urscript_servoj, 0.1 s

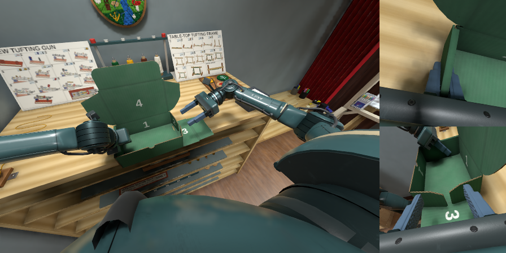R joints 47 56 -49 90 -48 69 -75, 468 -176 90, -2 92 -38, 100 1 -2, 70. L joints 93 33 -109 115 -132 72 -86, 495 103 26, 58 0 -82, 1 -100 1, 9. Torso joints 348. Base. Camera 100 -32 429, 65 -28 -71, -39 -92 0
servoj([0.8216, 0.9800, -0.8494, 1.5784, -0.8396, 1.2107, -1.3144]) # right
rq_move(92) # right
servoj([1.6278, 0.5840, -1.9015, 2.0145, -2.3010, 1.2601, -1.4936]) # left
rq_move(233) # left
set_torso([0.348])
set_base([0.000, 0.000, 0.0000])

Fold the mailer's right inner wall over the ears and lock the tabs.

servoj([0.8681, 1.0036, -0.8832, 1.5771, -0.9237, 1.2385, -1.2671]) # right
servoj([1.5970, 0.5753, -1.9216, 1.9857, -2.3351, 1.2385, -1.4781]) # left
rq_move(237) # left
set_torso([0.347])
